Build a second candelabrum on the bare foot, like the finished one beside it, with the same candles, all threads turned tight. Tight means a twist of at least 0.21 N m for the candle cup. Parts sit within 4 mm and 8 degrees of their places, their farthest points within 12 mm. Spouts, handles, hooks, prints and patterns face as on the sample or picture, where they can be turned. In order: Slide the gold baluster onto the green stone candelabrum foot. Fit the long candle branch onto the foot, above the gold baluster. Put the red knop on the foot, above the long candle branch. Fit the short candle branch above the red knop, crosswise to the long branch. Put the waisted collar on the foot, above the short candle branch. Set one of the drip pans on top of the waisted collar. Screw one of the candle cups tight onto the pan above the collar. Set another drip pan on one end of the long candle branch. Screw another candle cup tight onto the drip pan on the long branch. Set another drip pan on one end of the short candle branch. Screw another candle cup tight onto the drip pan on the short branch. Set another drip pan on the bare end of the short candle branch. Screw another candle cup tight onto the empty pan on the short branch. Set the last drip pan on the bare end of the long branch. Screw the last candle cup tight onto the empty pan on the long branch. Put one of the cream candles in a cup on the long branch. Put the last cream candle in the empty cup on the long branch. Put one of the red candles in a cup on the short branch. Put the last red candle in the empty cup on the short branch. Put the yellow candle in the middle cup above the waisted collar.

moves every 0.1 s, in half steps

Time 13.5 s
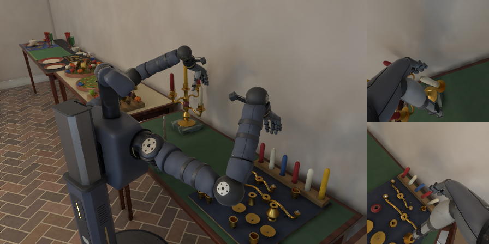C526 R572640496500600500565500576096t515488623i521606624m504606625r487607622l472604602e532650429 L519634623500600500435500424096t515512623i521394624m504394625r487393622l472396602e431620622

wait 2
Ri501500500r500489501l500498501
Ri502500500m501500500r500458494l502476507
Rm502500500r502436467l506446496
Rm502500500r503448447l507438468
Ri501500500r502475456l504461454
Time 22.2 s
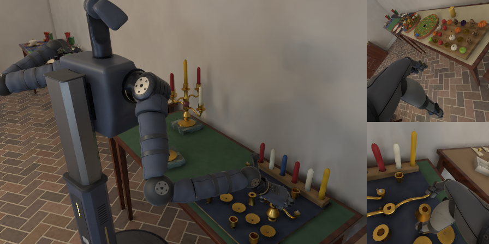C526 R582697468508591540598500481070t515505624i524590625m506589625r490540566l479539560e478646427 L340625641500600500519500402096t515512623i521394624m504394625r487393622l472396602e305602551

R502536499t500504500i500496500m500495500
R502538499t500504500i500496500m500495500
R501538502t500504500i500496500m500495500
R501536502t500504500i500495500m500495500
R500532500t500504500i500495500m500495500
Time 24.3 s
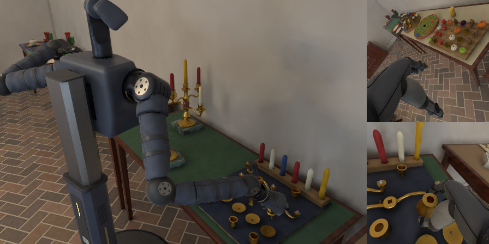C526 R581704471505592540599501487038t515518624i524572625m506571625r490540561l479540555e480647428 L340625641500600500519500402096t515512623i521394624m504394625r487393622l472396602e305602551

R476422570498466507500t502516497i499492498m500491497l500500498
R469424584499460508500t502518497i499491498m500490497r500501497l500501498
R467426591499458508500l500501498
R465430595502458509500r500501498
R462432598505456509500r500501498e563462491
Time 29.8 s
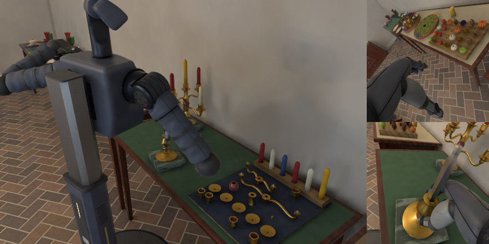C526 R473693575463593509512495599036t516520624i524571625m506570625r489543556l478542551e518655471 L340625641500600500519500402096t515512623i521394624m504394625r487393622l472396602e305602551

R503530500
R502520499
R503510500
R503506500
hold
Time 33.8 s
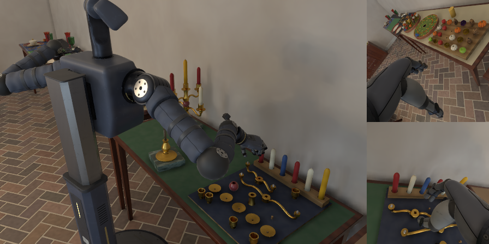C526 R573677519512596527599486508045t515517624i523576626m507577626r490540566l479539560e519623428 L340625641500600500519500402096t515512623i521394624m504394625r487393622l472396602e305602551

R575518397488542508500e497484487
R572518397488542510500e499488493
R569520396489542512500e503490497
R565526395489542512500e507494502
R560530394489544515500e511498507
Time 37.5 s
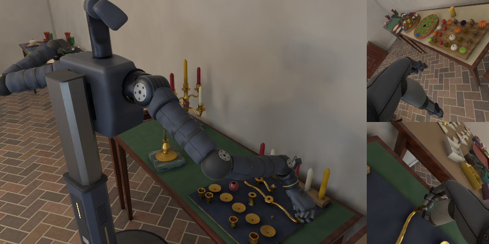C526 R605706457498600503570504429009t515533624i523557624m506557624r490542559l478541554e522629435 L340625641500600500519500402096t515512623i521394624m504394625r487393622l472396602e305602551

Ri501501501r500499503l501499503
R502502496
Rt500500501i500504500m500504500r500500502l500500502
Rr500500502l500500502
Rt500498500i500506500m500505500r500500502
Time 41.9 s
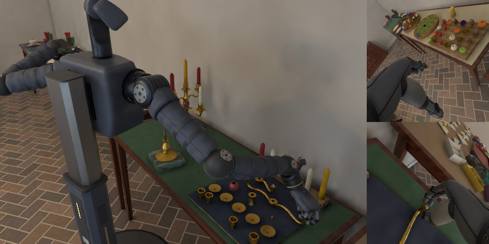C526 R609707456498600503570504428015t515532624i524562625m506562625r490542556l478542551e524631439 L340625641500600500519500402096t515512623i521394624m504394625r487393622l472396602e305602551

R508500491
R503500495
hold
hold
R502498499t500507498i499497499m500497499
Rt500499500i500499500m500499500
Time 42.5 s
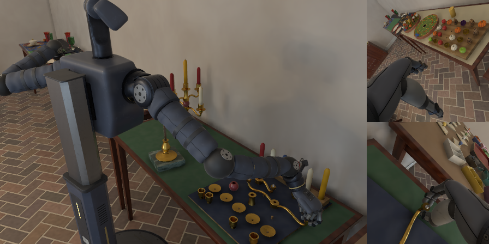C526 R610707455498600503570504428015t515532624i524562625m506562625r490543556l478542551e524631439 L340625641500600500519500402096t515512623i521394624m504394625r487393622l472396602e305602551

R500498500t500499500i500502500m500502500
Rt500498500i500503500m500503500
Rt500497500i500504500m500504500
Rt500496500i500504500m500504500
R500500500r500499502l500499501
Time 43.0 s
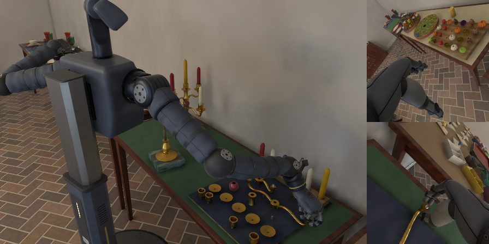C526 R611707455498600503570504428023t515528624i524566625m506566625r490543556l478542551e524631439 L340625641500600500519500402096t515512623i521394624m504394625r487393622l472396602e305602551

Rr501496503l501498505e504494499
Rt500499500i500501500r500499505l500498503e510480497
Rt500499500r500499504l501498505e519466494
Rr500500507l500500503e526456494
R500500500e526458496
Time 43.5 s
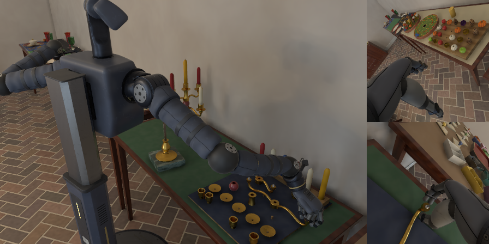C526 R611707455498600503570504428027t515526624i524568625m506568625r490540562l478540556e528624438 L340625641500600500519500402096t515512623i521394624m504394625r487393622l472396602e305602551

Rl500500502e523462499
Re524464503
Re520466504
Rl501500501e518470506
Re515476505
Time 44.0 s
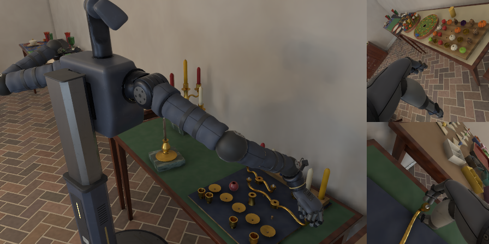C526 R611707455498600503570504428027t515526624i524568625m506568625r490540566l478540558e534615439 L340625641500600500519500402096t515512623i521394624m504394625r487393622l472396602e305602551

Re516476507
Rl500499501e514476507
Re511480507
Re512482508
hold
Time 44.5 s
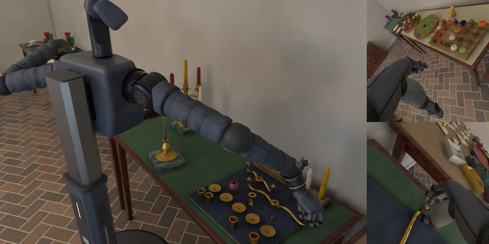C526 R611707455498600503570504428027t515526624i524568625m506568625r490540566l478539560e537609441 L340625641500600500519500402096t515512623i521394624m504394625r487393622l472396602e305602551

hold
hold
R497490500t500493500i500507500m500507500
R500478503t500484500i500516500m500516500
R508468512496502498500t500483500i500517500m500517500
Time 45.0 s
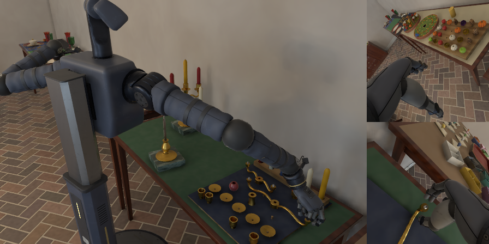C526 R611704455498600503570503428047t515516624i524578625m506578626r490540566l478539560e537607440 L340625641500600500519500402096t515512623i521394624m504394625r487393622l472396602e305602551

R516462528493502498500
R527458556489502496500
R535456581485500495500
R529456602484496493500
R518454614484492490500
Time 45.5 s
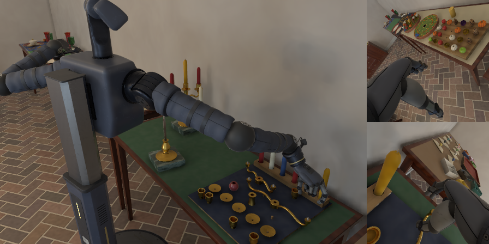C526 R618692475503600491570491429063t515508624i524586625m506586625r490540566l478539560e540613448 L340625641500600500519500402096t515512623i521394624m504394625r487393622l472396602e305602551

R500454618488486489500e517520548
R482456618491480489500e514508535
R461460612495474488500
R446462606500470487500
R435462600504468489500
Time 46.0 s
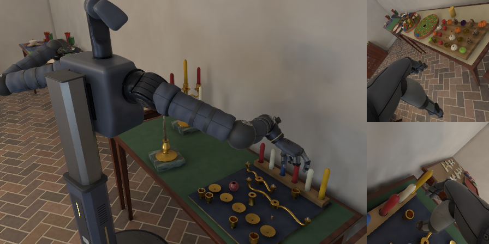C526 R609680505517598488582479447063t515508624i524586625m506586625r490540566l478539560e543616455 L340625641500600500519500402096t515512623i521394624m504394625r487393622l472396602e305602551

R428466598506466492500
R426468595508462494500
R424468593509460498500e501496502
R424466593508460501500e504494505
R427464593511456504500
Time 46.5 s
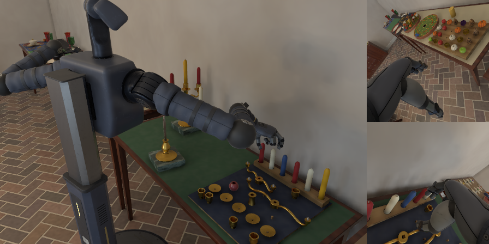C526 R588671531522597503595479478063t515508624i524586625m506586625r490540566l478539560e543615456 L340625641500600500519500402096t515512623i521394624m504394625r487393622l472396602e305602551

R436460594509452511500
R444454595510448518500
R446448588513446521500
R447448574515446524500
R453452556515454521500
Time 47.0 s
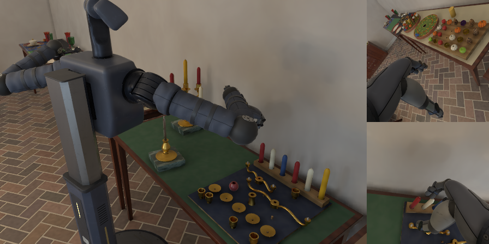C526 R572658554500598519597495524063t515508624i524586625m506586625r490540566l478539560e545613458 L340625641500600500519500402096t515512623i521394624m504394625r487393622l472396602e305602551

R461460541513464518500
R472474526509476513500
R485484516506486508500
R494494508504494505500
R498498501
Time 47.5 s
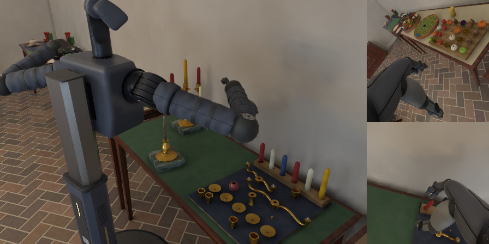C526 R566653560488596524592502539063t515508624i524586625m506586625r490540566l478539560e545610457 L340625641500600500519500402096t515512623i521394624m504394625r487393622l472396602e305602551

hold
hold
R500502500
R500510500e502504499 L500510500e498510501
R500526500e503520500 L500526500e498528501
R500540500e500538500 L500540500e500542503
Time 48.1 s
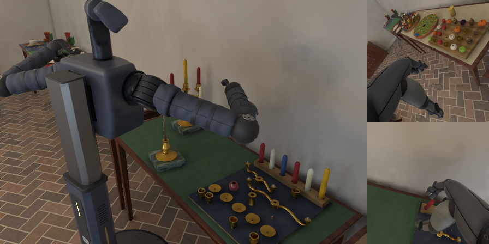C526 R566656559488596524592502539063t515508624i524586625m506586625r490540566l478539560e546612457 L340628641500600500519500402096t515512623i521394624m504394625r487393622l472396602e305604551

R500542500e500542500 L500542500e501542502
R500534500e500534500 L500534500e500534500
R500518500e500520500 L500518500e500520500
hold
hold
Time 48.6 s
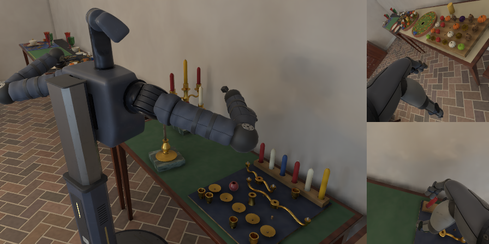C526 R566663559488596524592502539063t515508624i524586625m506586625r490540566l478539560e546619457 L340635641500600500519500402096t515512623i521394624m504394625r487393622l472396602e305612551

hold
hold
R502490496500498500500
R503478492497496500500
R505456485497496500500
R506438476496494501500
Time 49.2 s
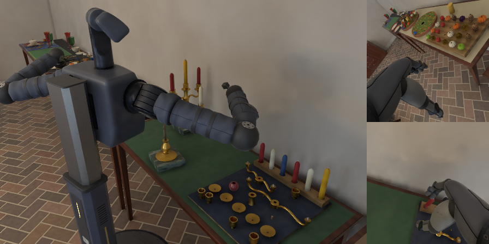C526 R567656557488597522591502541063t515508624i524586625m506586625r490540566l478539560e546617455 L340635641500600500519500402096t515512623i521394624m504394625r487393622l472396602e305612551

R510416465493490501500
R511398457491488502500
R511390448493488501500
R512390443494486502500
R510396431496486501500
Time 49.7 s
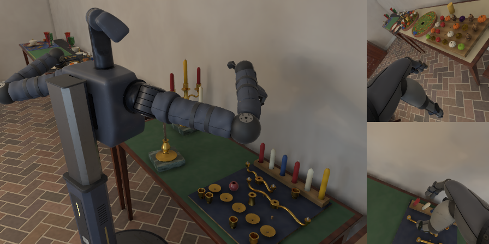C526 R570628544484598514586506551063t515508624i524586625m506586625r490540566l478539560e544606448 L340635641500600500519500402096t515512623i521394624m504394625r487393622l472396602e305612551

R508406423500486500500
R507428415506486500500
R509452411507484502500
R513478410510480505500e428440422
R520500412511476507500e430454433
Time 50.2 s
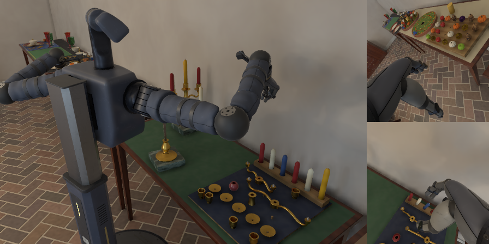C526 R572615520480597517576504564063t515508624i524586625m506586625r490540566l478539560e531591429 L340635641500600500519500402096t515512623i521394624m504394625r487393622l472396602e305612551

R532528415511472509500
R543554418510466512500
R544582426508468512500
R541600437506474508500
R531610447504480505500
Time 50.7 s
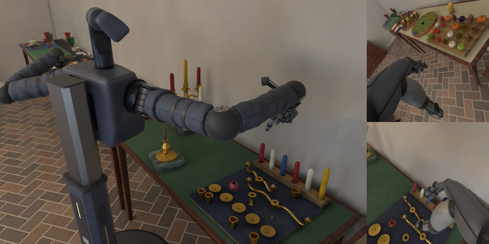C526 R583634500467593518557505582063t515508624i524586625m506586625r490540566l478539560e524589423 L340635641500600500519500402096t515512623i521394624m504394625r487393622l472396602e305611551

R525614455504484502500
R520618459504488502500
R520620462504490502500
R518622466503492500500
R515622469504494499500
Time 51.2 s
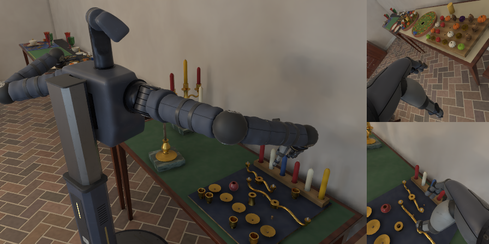C526 R588666490463591518548502587063t515508624i524586625m506586625r490540566l478539560e529594427 L340635641500600500519500402096t515512623i521394624m504394625r487393622l472396602e305611551

R512624474
R510616478502498499500
R505580488502498499500
R502540493
R500520497
